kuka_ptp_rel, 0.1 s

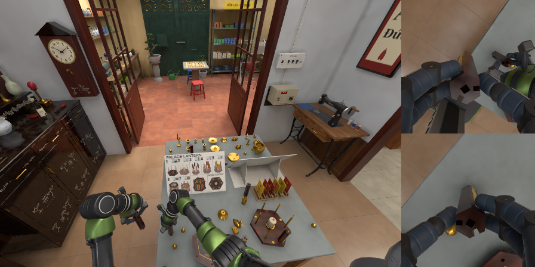R joints -31 25 55 41 -86 63, 502 124 920, 11 13 -98, 76 -65 0, 18, tips 0 -17 145, 12 15 146, -12 19 147. L joints 9 -2 132 34 -102 123, 461 230 1156, 15 9 -98, 50 -87 0, 17, tips 0 17 146, 12 -16 146, -12 -20 146. Torso joints 822. Base. Head -6 38. Camera 120 -8 1841, 78 -9 -61, -11 -99 0

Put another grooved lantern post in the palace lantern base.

R: GRIP(2.6)
L: GRIP(2.3)
